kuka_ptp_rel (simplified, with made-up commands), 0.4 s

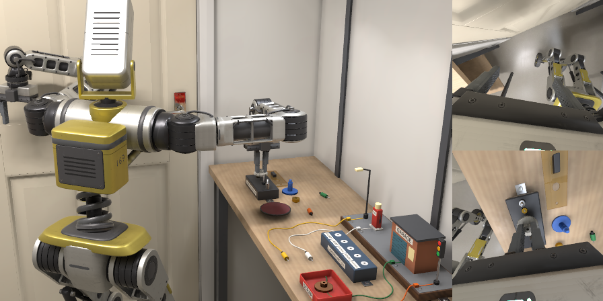R joints 91 62 -97 98 -90 84 2, 450 -326 76, 0 0 -100, 56 -83 0, 14. L joints 100 -14 58 138 -123 -104 -131, 169 384 245, 0 0 -100, 0 -100 0, 110. Torso joints 358. Base. Camera -1456 -842 846, 89 30 -34, 32 -95 1

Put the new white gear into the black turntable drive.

R: PTP_REL {A1 -0.94, A2 -0.12, A3 -0.29, A4 -0.12, A5 -0.57, A6 -1.05, A7 0.06}
R: GRIP(0.4)
